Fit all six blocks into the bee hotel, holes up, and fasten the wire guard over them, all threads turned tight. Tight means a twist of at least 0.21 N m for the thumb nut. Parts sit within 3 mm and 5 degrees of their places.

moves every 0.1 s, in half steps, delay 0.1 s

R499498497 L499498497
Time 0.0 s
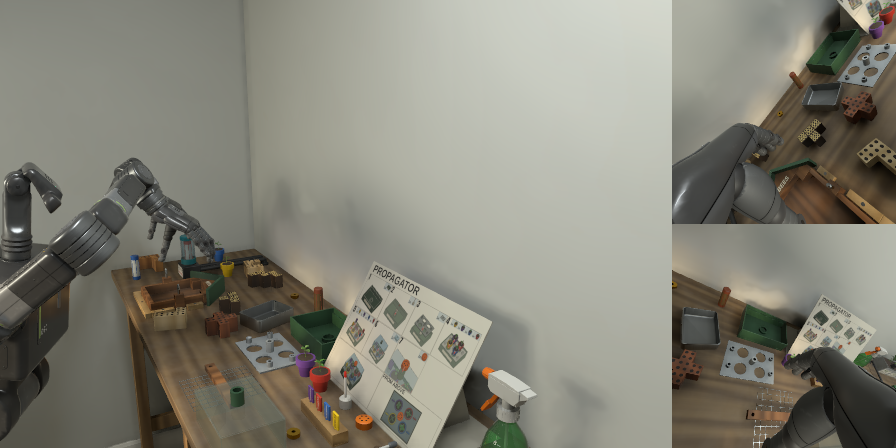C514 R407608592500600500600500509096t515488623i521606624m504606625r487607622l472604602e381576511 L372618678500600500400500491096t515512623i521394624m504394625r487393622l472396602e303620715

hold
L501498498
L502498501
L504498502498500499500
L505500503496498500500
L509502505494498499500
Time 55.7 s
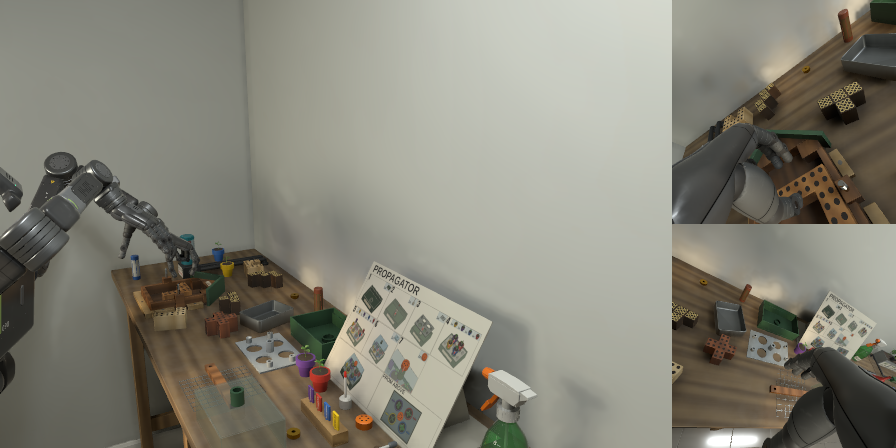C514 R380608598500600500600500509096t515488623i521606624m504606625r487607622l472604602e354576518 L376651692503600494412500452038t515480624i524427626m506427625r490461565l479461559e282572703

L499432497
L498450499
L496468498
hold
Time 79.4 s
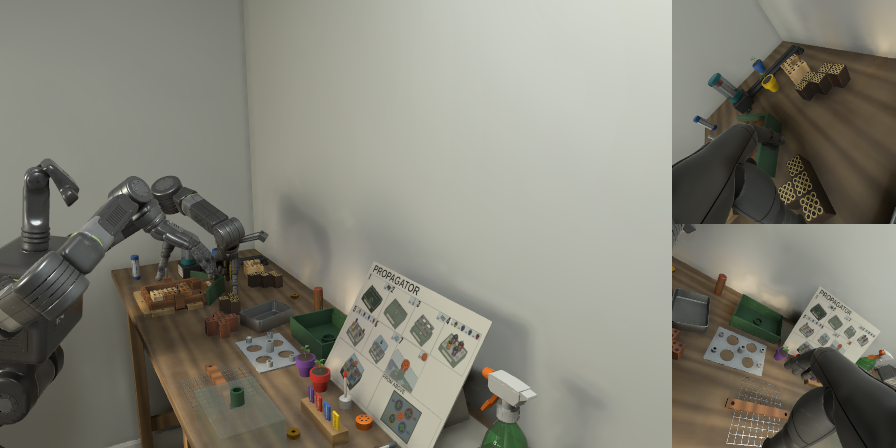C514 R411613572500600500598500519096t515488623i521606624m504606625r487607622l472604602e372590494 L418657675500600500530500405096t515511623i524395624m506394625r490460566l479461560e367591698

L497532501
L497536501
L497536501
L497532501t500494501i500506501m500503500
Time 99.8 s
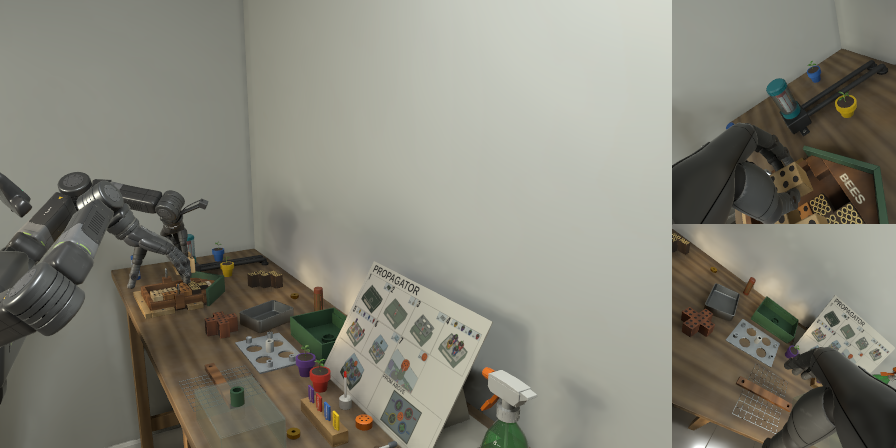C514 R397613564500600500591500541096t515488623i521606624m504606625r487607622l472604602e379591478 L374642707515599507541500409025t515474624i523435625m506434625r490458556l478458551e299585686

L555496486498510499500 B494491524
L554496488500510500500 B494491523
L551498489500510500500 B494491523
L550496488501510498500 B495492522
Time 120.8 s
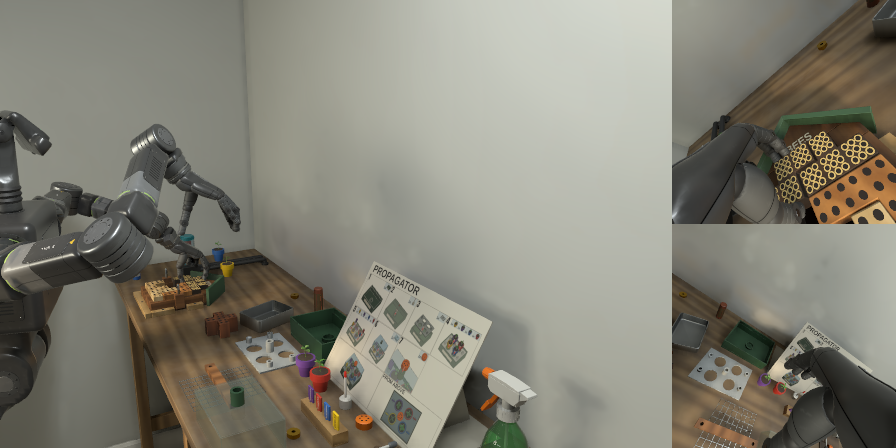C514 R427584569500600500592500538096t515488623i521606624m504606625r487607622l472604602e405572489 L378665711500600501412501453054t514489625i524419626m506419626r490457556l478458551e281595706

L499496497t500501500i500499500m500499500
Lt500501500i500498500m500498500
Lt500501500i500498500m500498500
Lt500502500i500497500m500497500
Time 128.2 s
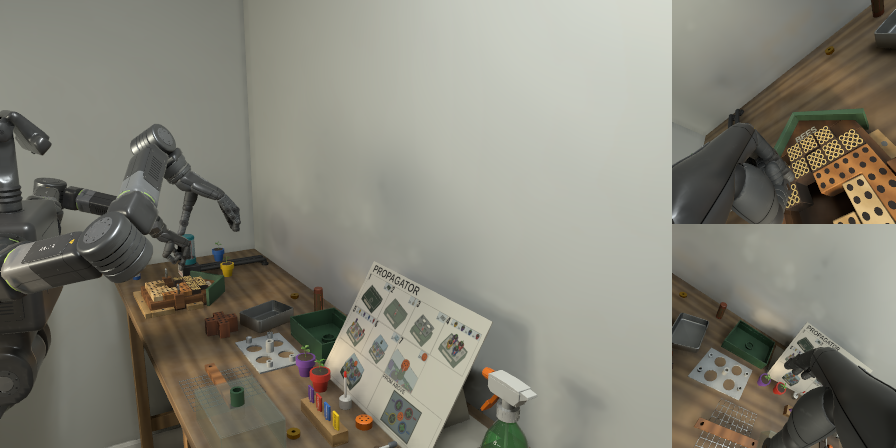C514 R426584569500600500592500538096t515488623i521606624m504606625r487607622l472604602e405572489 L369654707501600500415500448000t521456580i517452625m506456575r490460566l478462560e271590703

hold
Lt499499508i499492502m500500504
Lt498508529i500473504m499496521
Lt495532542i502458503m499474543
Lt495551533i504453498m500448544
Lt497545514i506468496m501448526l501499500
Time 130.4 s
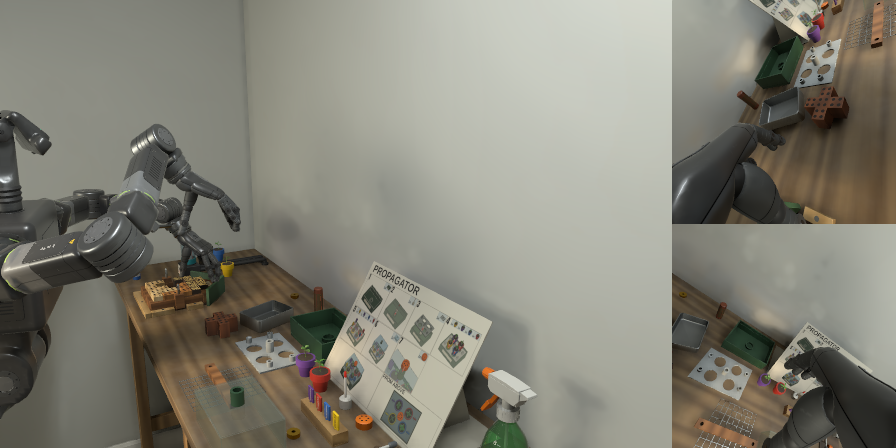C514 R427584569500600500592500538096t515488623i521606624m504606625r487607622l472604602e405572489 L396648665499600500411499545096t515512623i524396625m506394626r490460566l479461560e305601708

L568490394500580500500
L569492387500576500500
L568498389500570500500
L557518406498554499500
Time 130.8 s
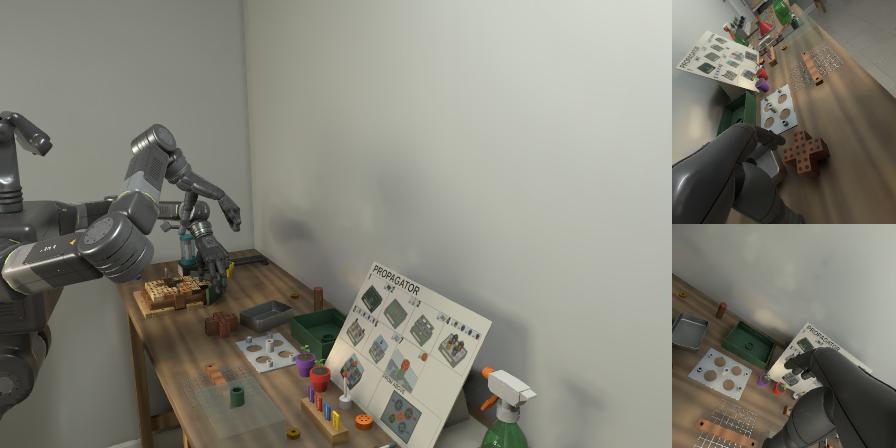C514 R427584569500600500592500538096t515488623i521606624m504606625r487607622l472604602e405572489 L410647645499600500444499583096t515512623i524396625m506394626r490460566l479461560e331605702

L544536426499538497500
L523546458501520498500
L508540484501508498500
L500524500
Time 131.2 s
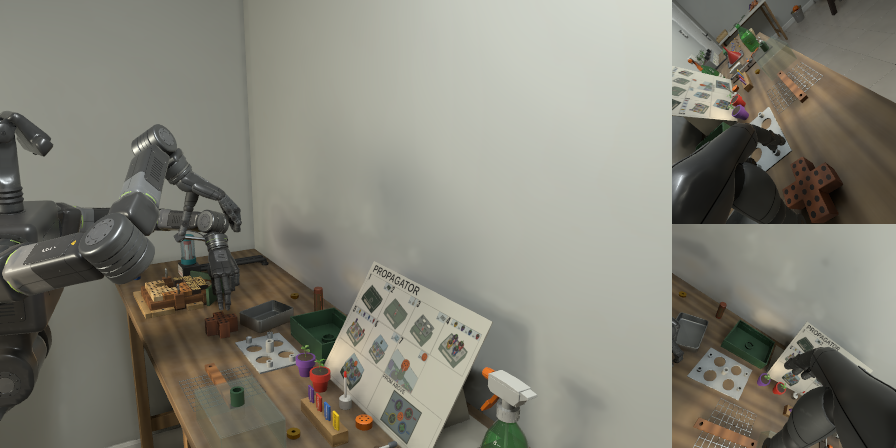C514 R427585569500600500592500538096t515488623i521606624m504606625r487607622l472604602e405572489 L416655635500600500460499592096t515512623i524396625m506394626r490460566l479461560e342610695

hold
hold
hold
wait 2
L496498500
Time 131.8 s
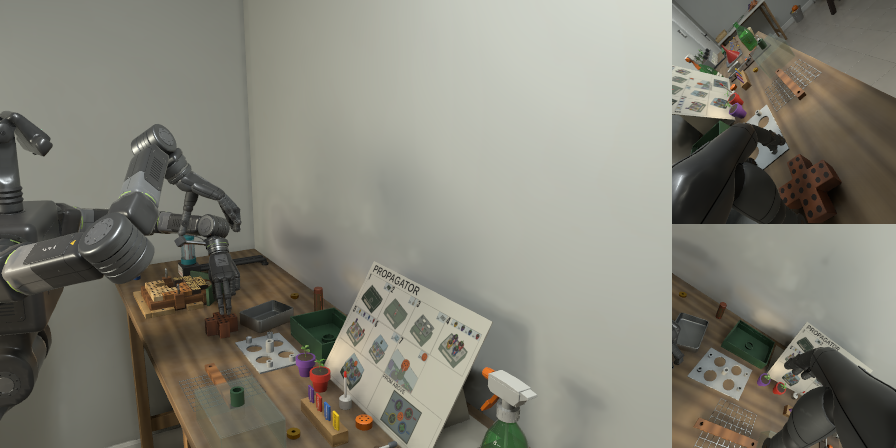C514 R427584569500600500592500538096t515488623i521606624m504606625r487607622l472604602e405572489 L416656635500600500460500591096t515512623i524396625m506394626r490460566l479461560e342611695

hold
hold
hold
L498510499
L498520499e501502498
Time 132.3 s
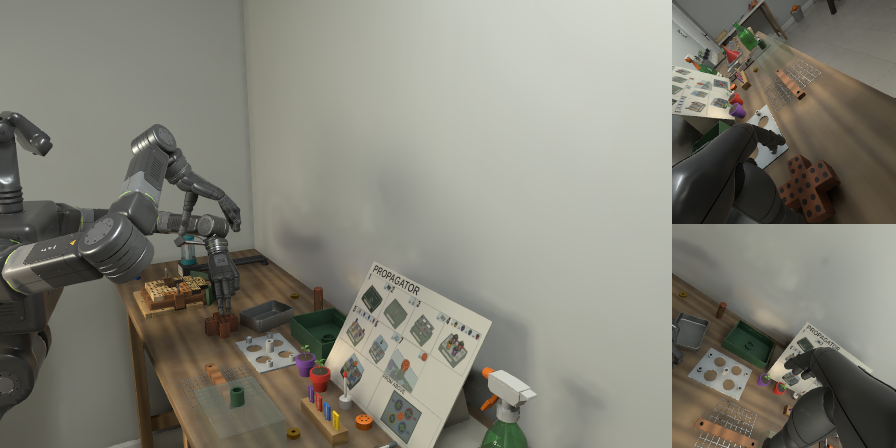C514 R427584569500600500592500538096t515488623i521606624m504606625r487607622l472604602e405572489 L416657635500600500460500591096t515512623i524396625m506394626r490460566l479461560e342611695

L498532499
L500536500
L498538499
L498530499t500498501i500503501m500502500
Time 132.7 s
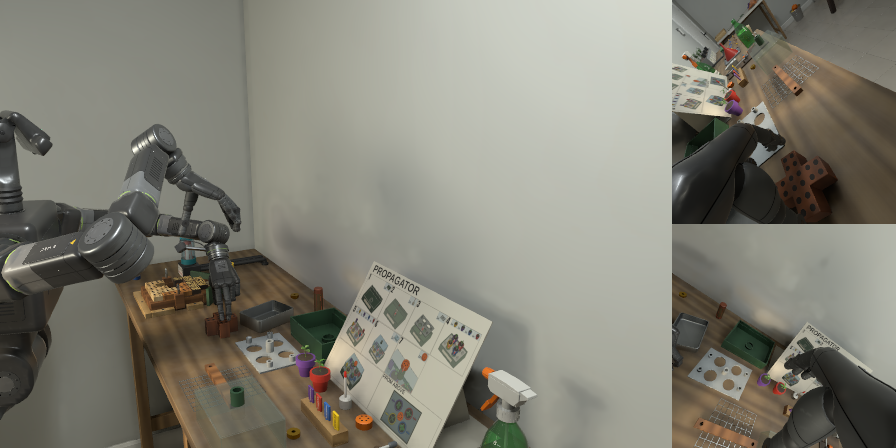C514 R427584569500600500592500538096t515488623i521606624m504606625r487607622l472604602e405572489 L416663635500600500460500591096t515512623i524396625m506394626r490460566l479461560e342613695

L498522499t500496501i500505500m500505499
L498514499t500495501i500504500
L498506499t500494501m500504500
Li500494498m500506500
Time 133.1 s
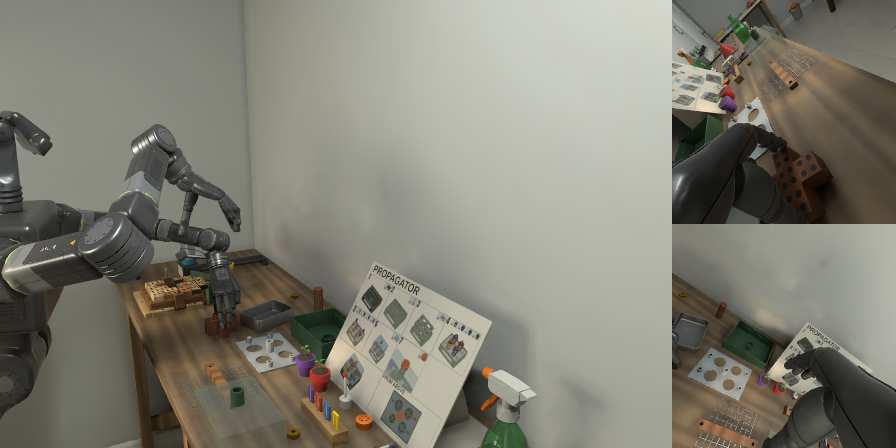C514 R427584569500600500592500538096t515488623i521606624m504606625r487607622l472604602e405572489 L416667635500600500460500591092t515508624i524403627m506399625r490460566l479461560e342615694

Lt500501500
Lm500505500
Lt500500501m500501500
Lt500495501i500499499m500502500r500500499l500500499
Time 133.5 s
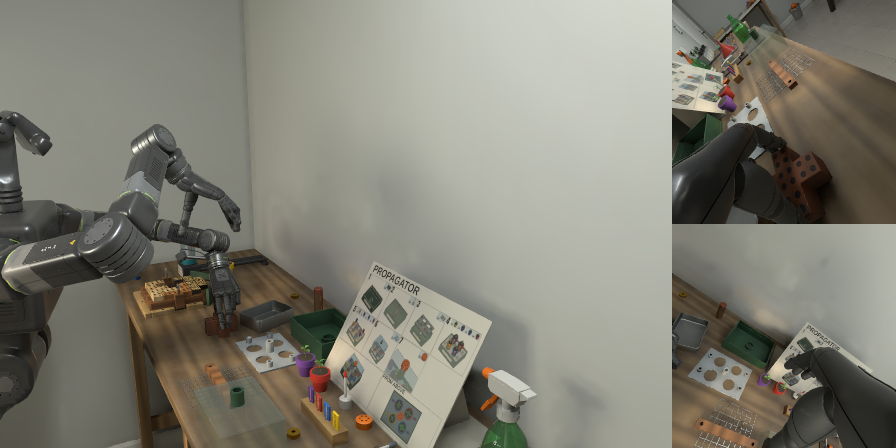C514 R427584569500600500592500538096t515488623i521606624m504606625r487607622l472604602e405572489 L416668635500600500460500591091t515508624i523400626m506404625r490460566l479461560e342615694

Lt500490502i500501500m500504500r500500497l500500497
Lt500488502i500501500m500506500l501500497
Lr500500497
L498488499i500501500r500500497l501499498
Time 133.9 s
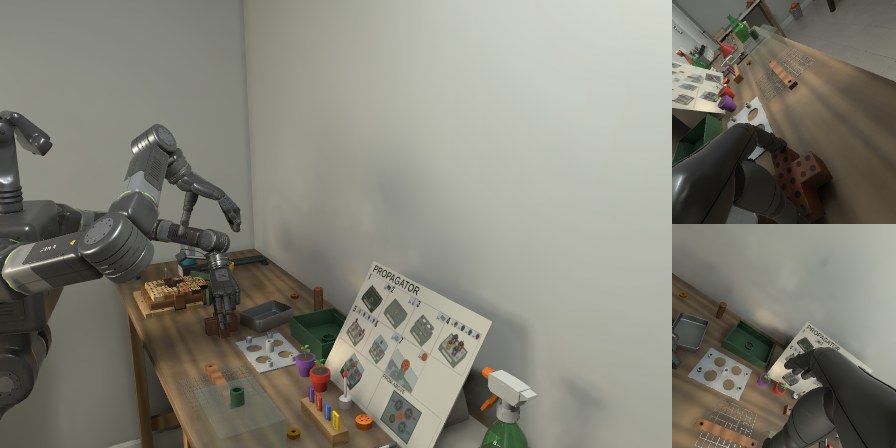C514 R427584569500600500592500538096t515488623i521606624m504606625r487607622l472604602e405572489 L416668635500600500460500591088t515506625i523402627m506404625r490460563l479461557e342615694

L498466499m500506500l500500498
L494434506500496500500r500500497l500500498
L482404520500488500500l500500498
L465396540500474500500r500499497l500499498e447444540
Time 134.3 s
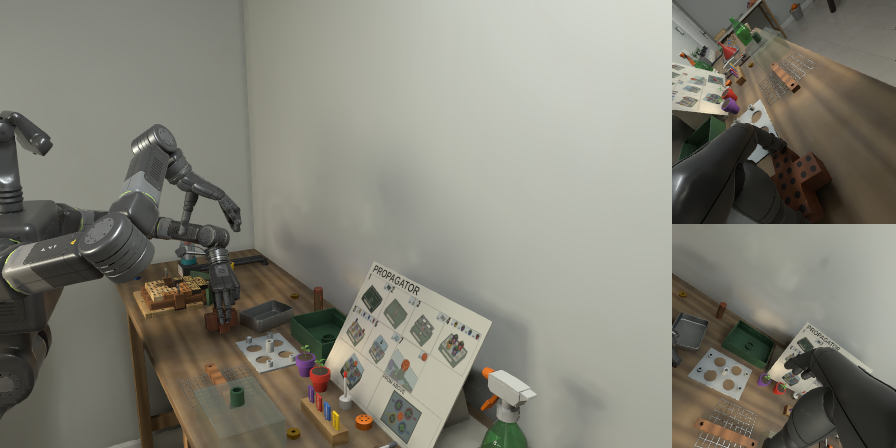C514 R427585569500600500592500538096t515488623i521606624m504606625r487607622l472604602e405572489 L416660636500600500458500591086t515505625i523403627m506405625r490460560l479460555e340611696

L445404564500456500500e415446549
L432426581500442500500r500499498l500499498e389454550
L422448590500434500500e373464543
L423464593500432500500
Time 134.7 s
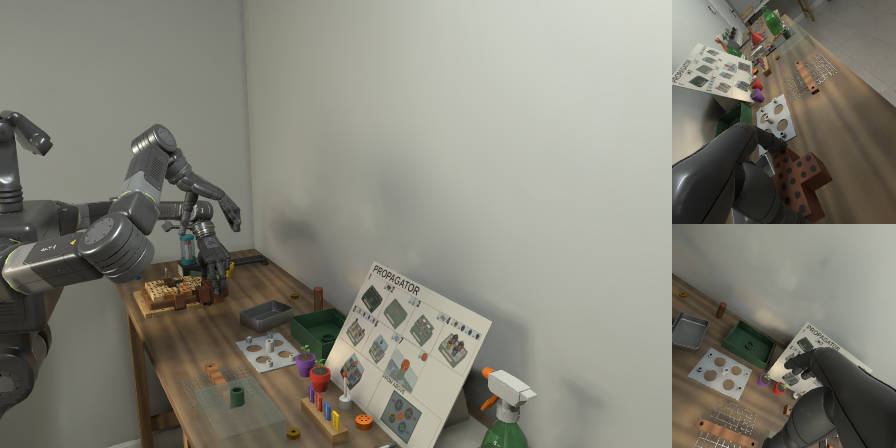C514 R427584569500600500592500538096t515488623i521606624m504606625r487607622l472604602e405572489 L405644649500600500433500574086t515505625i523403627m506405625r490459557l478459552e320602706

L423474593500428500500r499499499l500499499
L424480591499426502500
L422484590499424502500
L422486590499424502500
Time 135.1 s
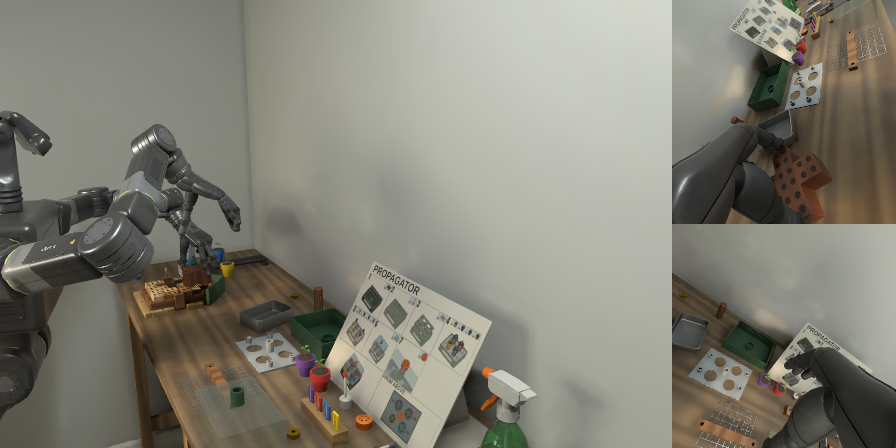C514 R427584569500600500592500538096t515488623i521606624m504606625r487607622l472604602e405572489 L390639667500600500406500534086t515505625i523403627m506405625r490458556l478458551e295596708

L420486594502424501500
L420484594502428501500
L422484594502432501500
L422494594499438502500
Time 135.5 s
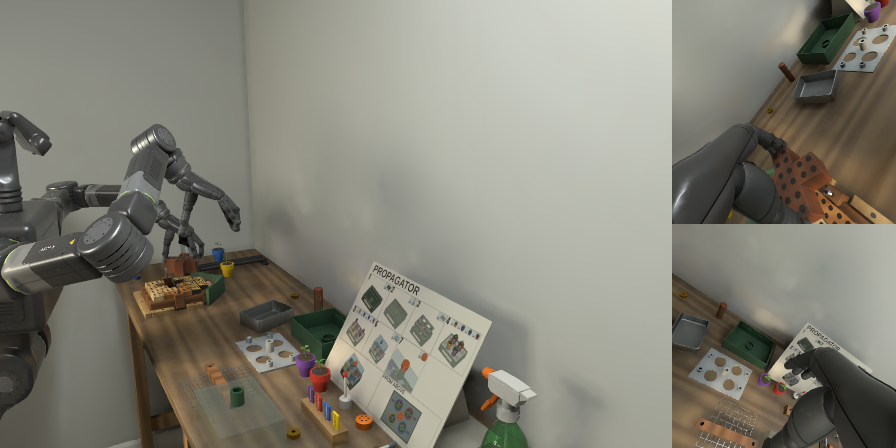C514 R426584569500600500592500538096t515488623i521606624m504606625r487607622l472604602e405572489 L375636685500600500401500485086t515505625i523403627m506405625r490458556l478458551e273591704

L422510594499444502500e415482464
L437538575500460500500e437490469
L468566539502480501500
L491576509502494501500
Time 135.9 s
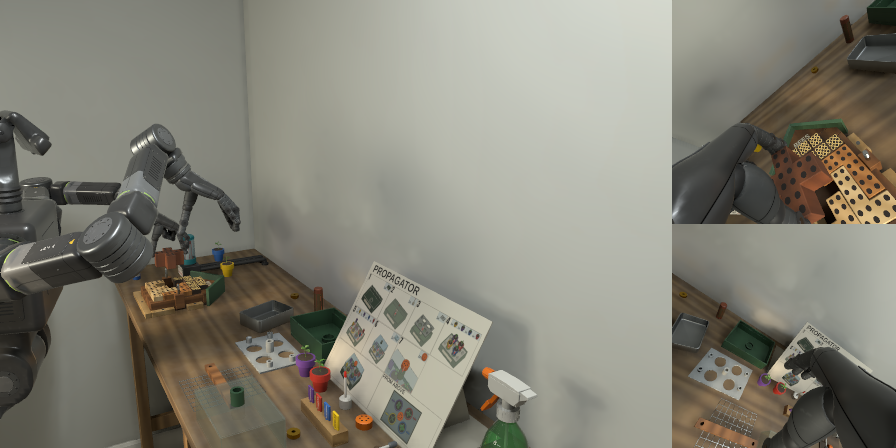C514 R426584569500600500592500538096t515488623i521606624m504606625r487607622l472604602e405572489 L361641702500600499411500454086t515505625i523403627m506405625r490458556l478458551e261589698

L502564496
L502536496
L501514498
hold
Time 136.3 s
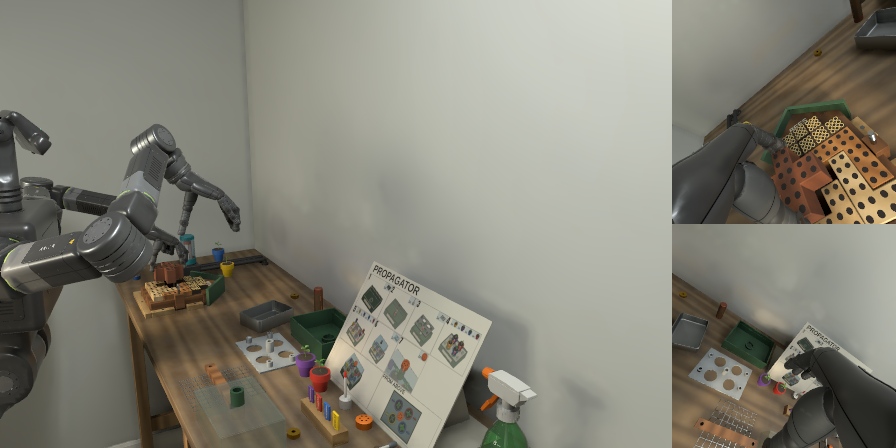C514 R427584569500600500592500538096t515488623i521606624m504606625r487607622l472604602e405572489 L361652702500600500412500453086t515505625i523403627m506405625r490458556l478458551e262589699

hold
hold
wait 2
L504498497
hold
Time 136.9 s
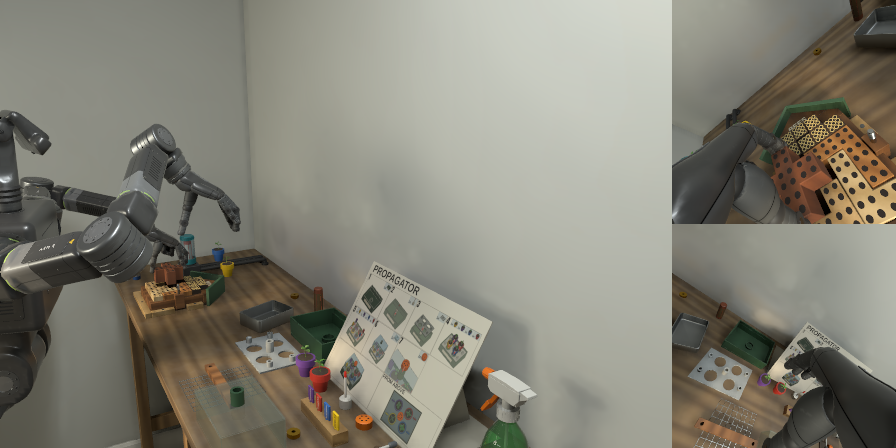C514 R426584569500600500592500538096t515488623i521606624m504606625r487607622l472604602e405572489 L361652702500600500412500453086t515505625i523403627m506405625r490458556l478458551e262589699

L504498497
hold
hold
L501496498498500499500
L501498498497500496500
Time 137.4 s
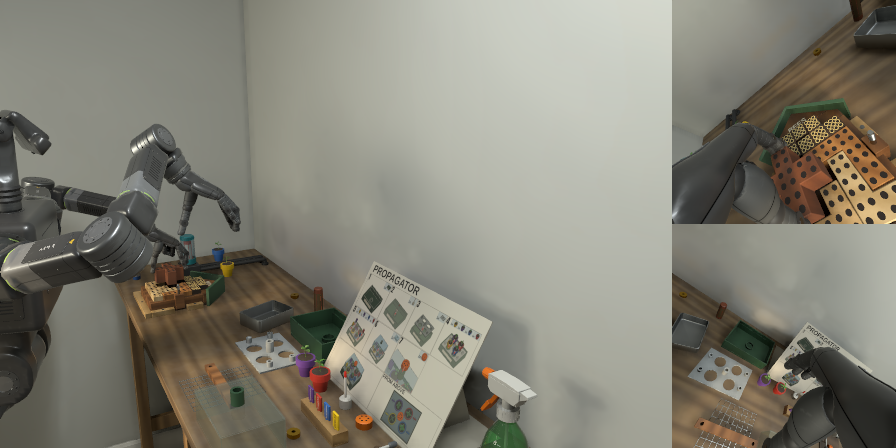C514 R426584569500600500592500538096t515488623i521606624m504606625r487607622l472604602e405572489 L361652702500600500412500453086t515505625i523403627m506405625r490458556l478458551e263589699

L501498498496500495500
L503500499497500494500
L503500499
L503504499499498497500
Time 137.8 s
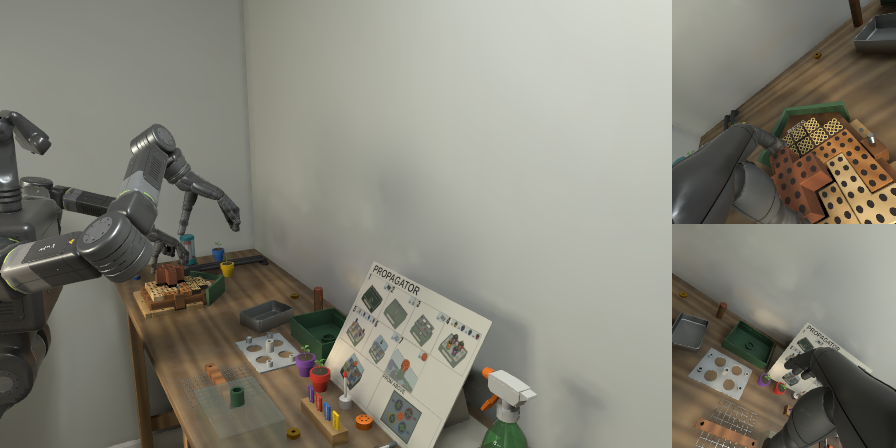C514 R426584569500600500592500538096t515488623i521606624m504606625r487607622l472604602e405572489 L362652702504600497412502453086t515505625i523403627m506405625r490458556l478458551e262588698

L501508498
L501510498
L501510498
L501510498
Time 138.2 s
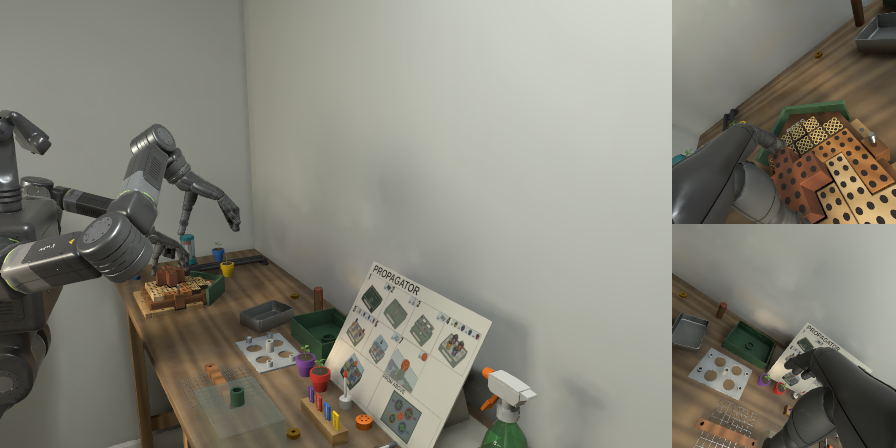C514 R426584569500600500592500538096t515488623i521606624m504606625r487607622l472604602e405572489 L362654702504600497412502452086t515505625i523403627m506405625r490458556l478458551e262589699

L500510496
L499510497
L499510497
L501510498
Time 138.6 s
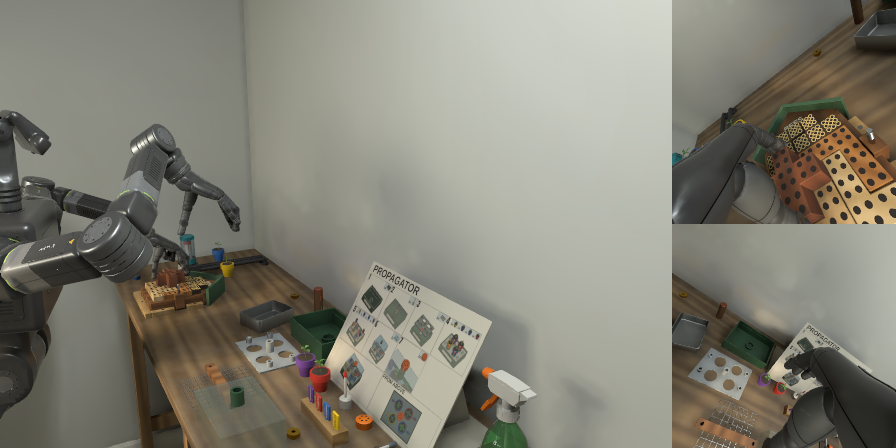C514 R426584569500600500592500538096t515488623i521606624m504606625r487607622l472604602e405572489 L362657702504600497412502452086t515505625i523403627m506405625r490458556l478458551e263589699

L501510498
L501510498
L501510498
L501510498
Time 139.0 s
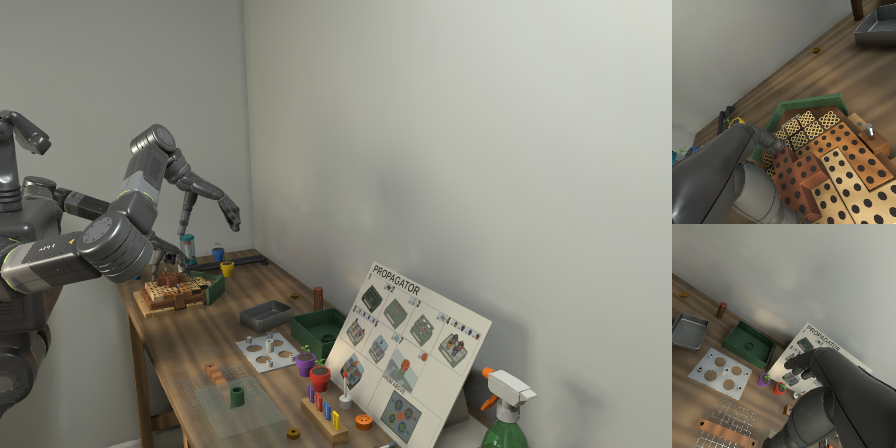C514 R426584569500600500592500538096t515488623i521606624m504606625r487607622l472604602e405572489 L362659702504600497412502452086t515505625i523403627m506405625r490458556l478458551e263589699

L501510498
L501510498t501491502i500499500r500499499
L501506498
Lt501490502i501500500m500507500
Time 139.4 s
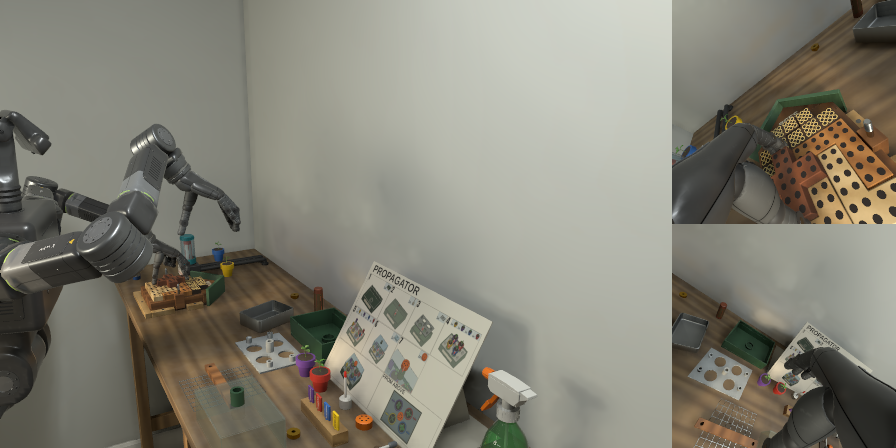C514 R426584569500600500592500538096t515488623i521606624m504606625r487607622l472604602e405572489 L362662702504600497412502452087t515505625i523402627m506405625r490457556l478458551e264589700

hold
hold
L500498500t500495501i500501500m500504500
Lt499500500i499500500m500501500
Lt500501500i499499500m500499500
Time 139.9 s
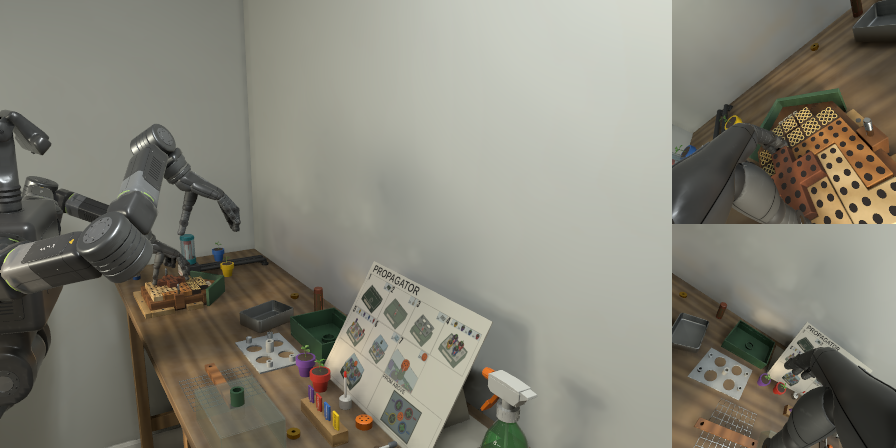C514 R426584569500600500592500538096t515488623i521606624m504606625r487607622l472604602e405572489 L362662702504600497412502452088t515506625i524402627m506404625r490457555l478458551e264589700

L501498498t500501500i500498500m500498500
Lt500502499i500497499m500495500r500501501l500501501
Lt500503499i500496499m500493500r500501502l500500503
Lr500500505l500501504
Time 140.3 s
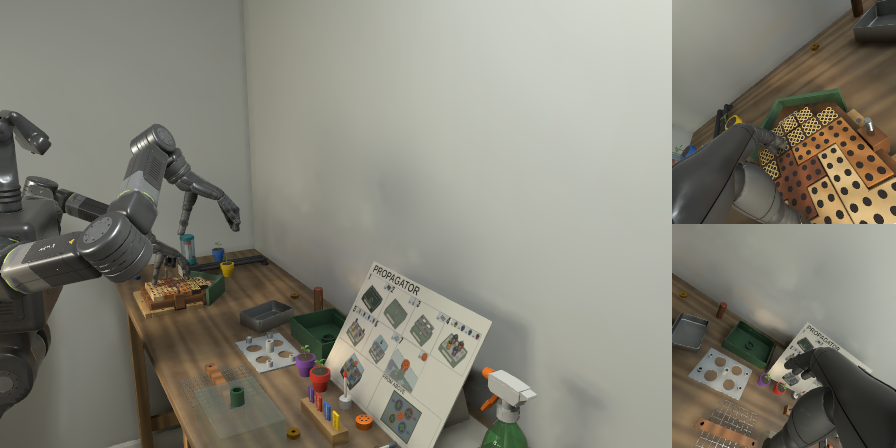C514 R426584569500600500592500538096t515488623i521606624m504606625r487607622l472604602e405572489 L362662702504600497412502452094t515508624i523399626m506399625r490458557l478459552e264589700

Lm500497500r500501504l501502506
Lt500501500r500502507
Lt500501500r500501505l500500502
Li500499500r500500504l500500502
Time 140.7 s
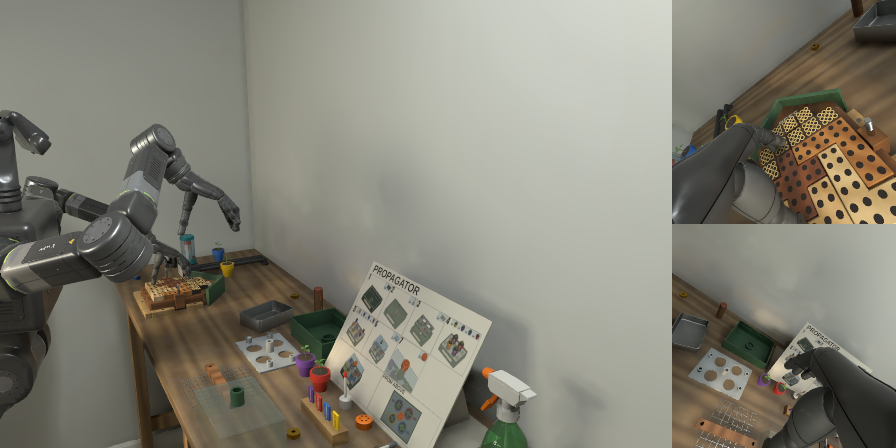C514 R426584569500600500592500538096t515488623i521606624m504606625r487607622l472604602e405572489 L362662702504600497412502452096t515510624i523397625m506396625r490460563l478460558e264589700

Lr500500502
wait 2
R515498501 L499474497
R531498505 L503452490t500496501i500501500m500502500
R557498512 L520438459t500490501i500507500m500508500
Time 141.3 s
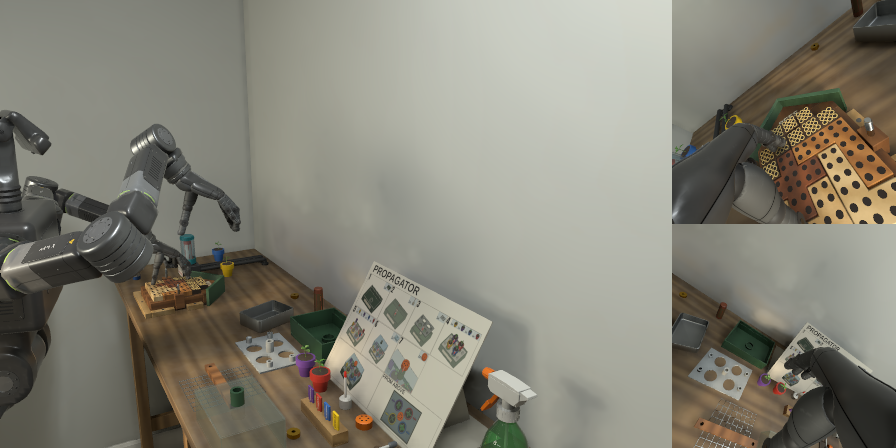C514 R428584570500600500592500538096t515488623i521606624m504606625r487607622l472604602e405572490 L362659702504600497412502452096t515510624i523398625m506396625r490460566l478460559e263588699

R576498516500502500500 L541446420t500487501i500509500m500512500
R584498518 L555464389t500490500i501507499m500512500
R576498516 L562484376501502503500t500492499i501508499m500512500
R554498513 L564496368t500492500i500510500m500512500
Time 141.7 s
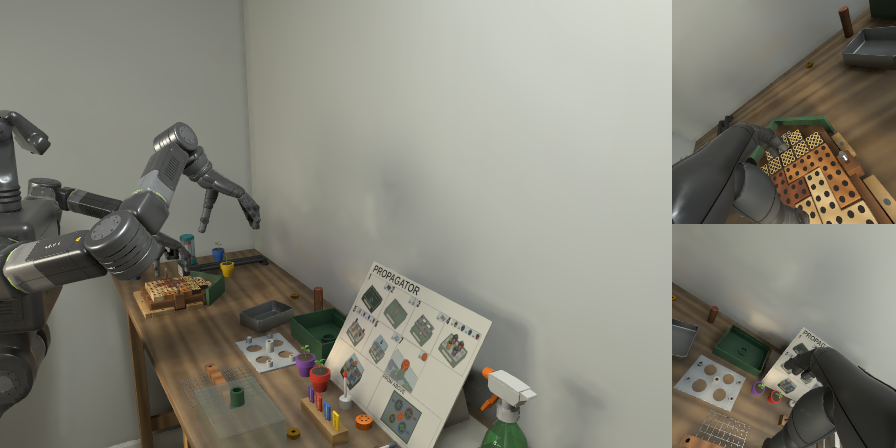C514 R440584573500600500593500538096t515488623i521606624m504606625r487607622l472604602e407572494 L368651690504600497412502452074t515497625i523408626m506408625r490460566l478460559e269591702

R535498507 L564500368t500490500i500511500m500512500
R515498501 L562498368502500501500t500489500i500512500m500511500e675540517
R505498498 L560498367t500491500i500510500m500505500
L561496369t500498500i500505500m500504500
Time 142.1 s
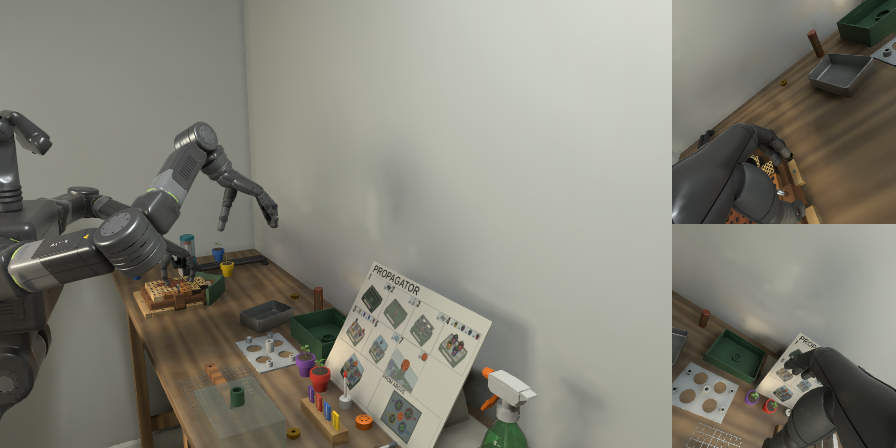C514 R448584575500600499593500537096t515488623i521606624m504606625r487607622l472604602e408572497 L380651665503600497412501452049t515486625i524421626m506423625r490460566l478460559e298599708

L561498369t500497500i500503500
L562498368502500501500t500498499i500502499m500503499
L560498367t501492498i500505499m500504499r500500498l501500499e669524413
L559498368502502501500t500499500i500499500m500499500r500500501l501501501e650512401
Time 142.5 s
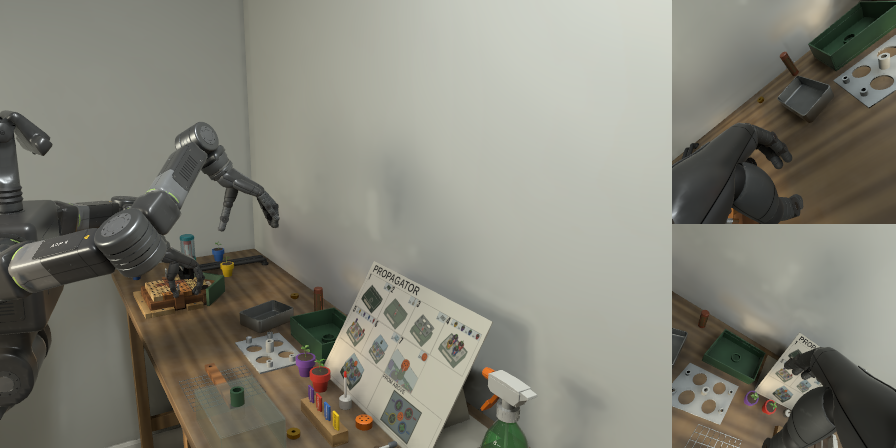C514 R448584575500600500593500537096t515488623i521606624m504606625r487607622l472604602e408572498 L393651637502600498412501452037t515480624i524428625m506428625r490460566l478460559e342607696

L560498367i500498501m500498501r500500501e634508390
L560498367r500500501l500500501e620488385
L559498368e604472381
L559498368500502500500e592456375
